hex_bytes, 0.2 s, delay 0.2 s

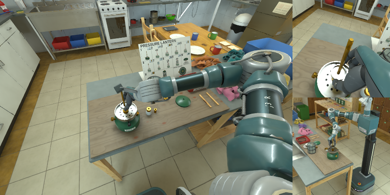R -106 452 361, -41 91 -11, -26 0 97, 22, tips 16 21 124, 15 73 125, 6 45 63, -10 43 56, -22 42 51. Base. Head -20 48. Camera 620, 0 74 67, 100 0 0

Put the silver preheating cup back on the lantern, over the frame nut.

7DA7FD855800800800E9C7FA7978137EF870819800800800800800800800800800800800800800800
